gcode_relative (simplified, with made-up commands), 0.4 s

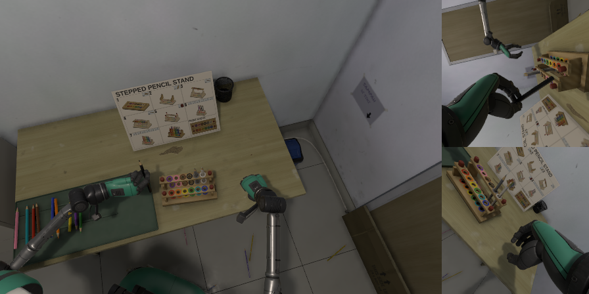R 607 -219 899, 10 -7 -99, 62 78 1, 24, tips 15 27 124, 21 66 125, 4 66 126, -13 67 122, -28 69 110. L 507 159 973, 90 -4 -43, -4 99 -15, 6, tips 16 -37 124, 23 -58 125, 6 -57 125, -10 -42 56, -22 -41 51. Base. Camera 271 -228 1937, 41 16 -90, 37 -93 1

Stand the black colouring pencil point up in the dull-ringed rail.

T1 G91 G1 X0.0 Y0.0 Z0.0 A0.0 B0.0 C0.0 S24.0
T2 G91 G1 X62.1 Y-90.9 Z9.2 A7.0 B-15.0 C-5.6 S0.0
